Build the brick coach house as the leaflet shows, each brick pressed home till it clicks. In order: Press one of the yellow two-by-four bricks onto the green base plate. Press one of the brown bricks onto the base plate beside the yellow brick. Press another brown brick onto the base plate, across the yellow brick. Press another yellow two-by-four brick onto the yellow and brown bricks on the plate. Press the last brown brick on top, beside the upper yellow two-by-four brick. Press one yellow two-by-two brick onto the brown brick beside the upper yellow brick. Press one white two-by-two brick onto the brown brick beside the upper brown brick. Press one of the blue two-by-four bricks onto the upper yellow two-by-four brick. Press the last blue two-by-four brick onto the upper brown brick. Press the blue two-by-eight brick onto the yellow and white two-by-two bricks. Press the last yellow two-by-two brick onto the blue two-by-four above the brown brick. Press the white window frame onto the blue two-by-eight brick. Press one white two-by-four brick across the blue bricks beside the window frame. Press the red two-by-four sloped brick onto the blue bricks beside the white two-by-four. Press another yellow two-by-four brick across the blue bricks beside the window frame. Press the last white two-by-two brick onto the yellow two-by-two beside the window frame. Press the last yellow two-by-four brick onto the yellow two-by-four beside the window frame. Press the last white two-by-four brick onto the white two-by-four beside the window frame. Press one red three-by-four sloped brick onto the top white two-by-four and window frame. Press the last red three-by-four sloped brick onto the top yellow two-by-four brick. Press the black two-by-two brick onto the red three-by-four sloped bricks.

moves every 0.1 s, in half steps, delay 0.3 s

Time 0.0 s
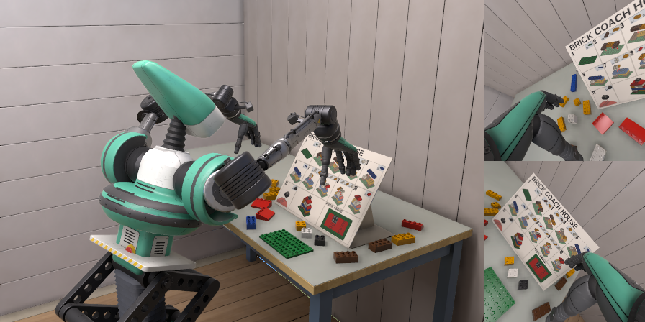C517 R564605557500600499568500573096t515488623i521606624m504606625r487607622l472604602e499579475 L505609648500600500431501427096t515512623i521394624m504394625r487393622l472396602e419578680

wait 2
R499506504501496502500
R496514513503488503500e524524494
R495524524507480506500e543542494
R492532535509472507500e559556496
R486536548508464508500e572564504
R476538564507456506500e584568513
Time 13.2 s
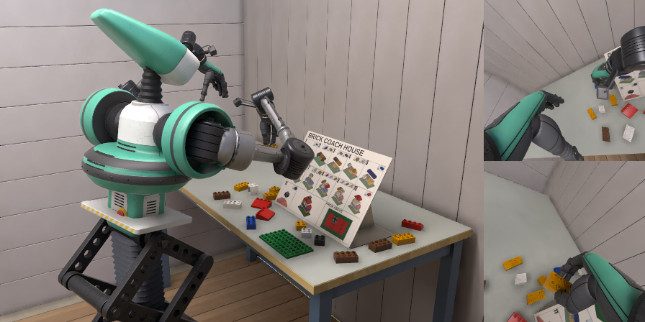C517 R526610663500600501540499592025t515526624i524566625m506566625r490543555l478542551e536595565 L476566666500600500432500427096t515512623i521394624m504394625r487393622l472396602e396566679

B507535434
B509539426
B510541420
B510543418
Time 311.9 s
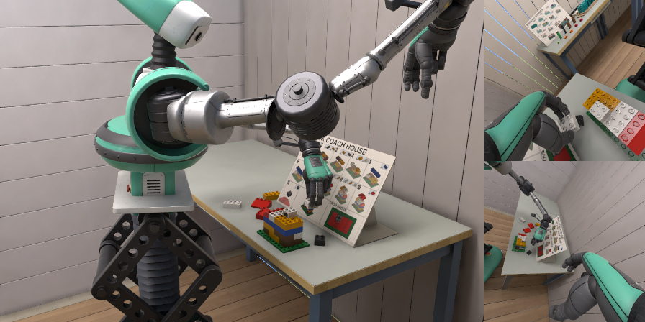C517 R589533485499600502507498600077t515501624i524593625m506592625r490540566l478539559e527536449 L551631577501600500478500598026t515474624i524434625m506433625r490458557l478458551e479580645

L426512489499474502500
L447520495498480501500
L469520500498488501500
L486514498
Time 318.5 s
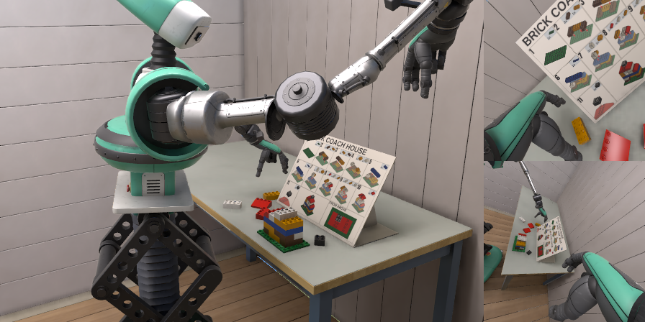C517 R589533485500600502507498600077t515501624i524593625m506592625r490540566l478539559e527536449 L528640661500600499406500465096t515509624i523398626m507396625r490460566l478461560e432548665

L500514500
hold
hold
hold
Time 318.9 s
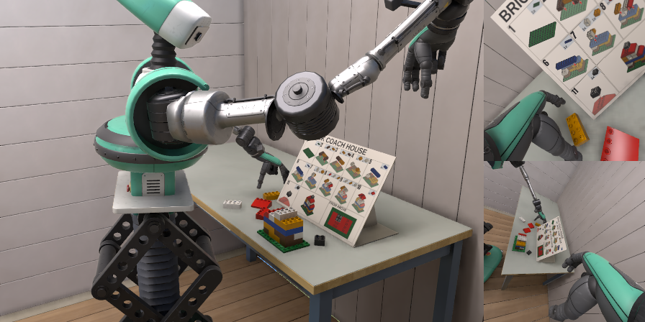C517 R589533485500600502507498600077t515501624i524593625m506592625r490540566l478539559e527536449 L529652663500600500406500467096t515509624i523398626m507396625r490460566l478461560e436555664

hold
L499516502t500493501i500503500m499506500
L498532501t500487501i500509500m499511500
L498542501500502500500t500487500m500512500
L499538502t500491499i500505498m500512500
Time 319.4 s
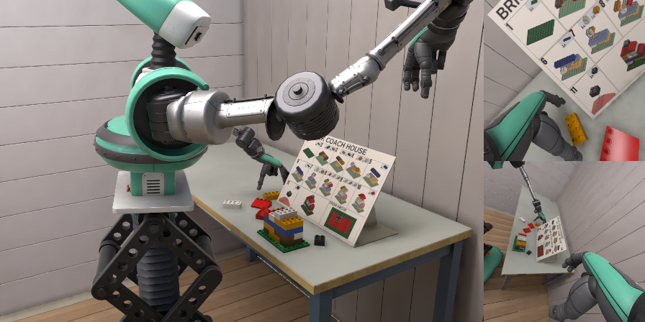C517 R589533485500600502507498600077t515501624i524593625m506592625r490540566l478539559e527536449 L529652663501600500406500467096t515509624i523398626m507396625r490460566l478461560e436555664

L499528502t500491499i500506499m500512500
L500516500t500494500i500510500m500512500
L500504500t500494500i501512500m500505500
Lt500492500i500502500
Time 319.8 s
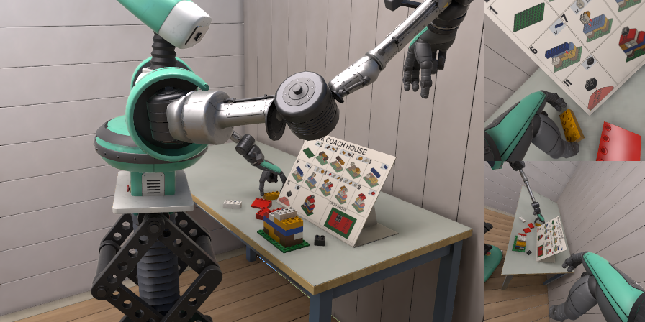C517 R589533485500600502507498600077t515501624i524593625m506592625r490540566l478539559e527536449 L529660663501600500405500468070t515494624i523408625m506411625r490460566l478461560e437560664

Lt502474497i499506500m500510498r500500498l501500498
Lt503459491i498514499m499518496r500500497
Lt504456488i499519498m499521494l501499497
Lt503457487i499522497m499524493r500500497
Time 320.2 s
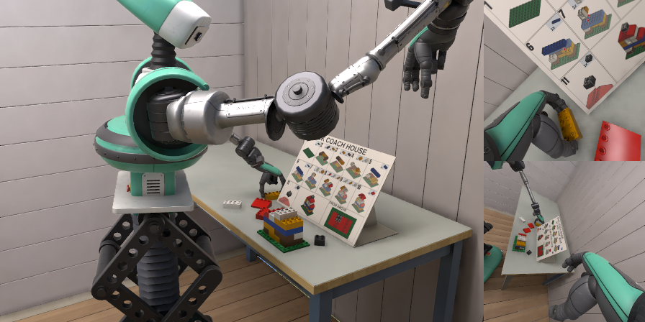C517 R589533485500600502507498600077t515501624i524593625m506592625r490540566l478539559e527536449 L529661663501600500405501468060t515491624i524416626m506416625r490460566l478461560e438561664

Lr500500497l501500498
L500494500t503459488i499521497m500524494l500500498
L500484500t503462490i499519498m500522495r500500497l500500498
L497466497500498500500t502466492i499517498m500519496l500500498
L490448493t501470494i499514499m500517497r500499497l500499498
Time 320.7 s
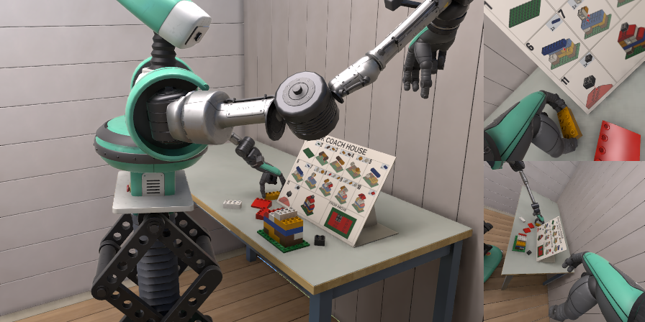C517 R589533485500600502507498600077t515501624i524593625m506592625r490540566l478539559e527536449 L529661663501600500405500468057t515488624i523415626m506416625r490460562l479460556e438561664

L473434478500494500500t501473495i499513499m500515497l500499498
L451426461500490500500t501475496i499511499l500499498
L446428435500490500500t501476496r499499498
L461432410t501475496l500499499e470450496
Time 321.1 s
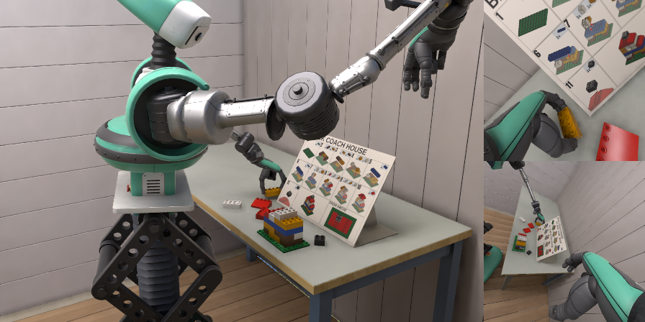C517 R589533485500600502507498600077t515501624i524593625m506592625r490540566l478539559e527536449 L528655663501600500406500467058t515488624i523415626m506416625r490460559l479460553e436557664

L487438392t501471494i499513499m500516496l500499499
L508444384499506502500t502467493i499515499m499518496r500498499
L522452379499510502500t502465492i499516499m499519496
L532458378498514501500t502464491i499517498m499520495
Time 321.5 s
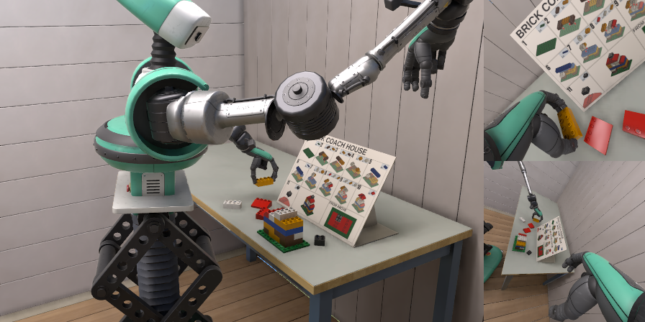C517 R589533485500600502507498600077t515501624i524593625m506592625r490540566l478539559e527536449 L519641651501600500408501462058t515489624i523416625m506416625r490458556l478459551e430543664

L537462377498514499500
L537466377500512500500
L535470377
L533476374t502466493i499515499m500519496e597602471
